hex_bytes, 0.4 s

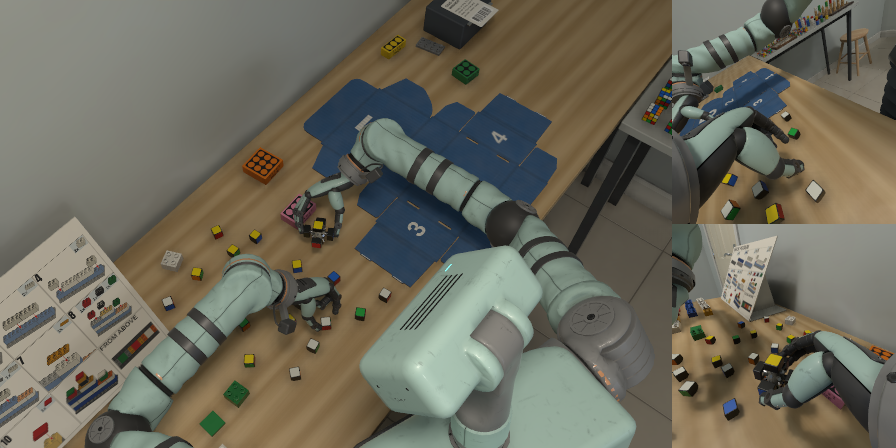R -42 1110 696, -10 71 -70, -99 0 15, 50, tips 13 7 105, 20 70 105, 5 70 105. L -26 1111 514, 24 94 -25, -71 0 -71, 18, tips 13 -18 105, 13 -60 105, 5 -37 63. Base. Camera 1185, -1 84 54, 100 1 0

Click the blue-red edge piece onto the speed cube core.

8108007E7800800800913800800800800800800800800800800800800800800800C87800800800800800800800800800800800800
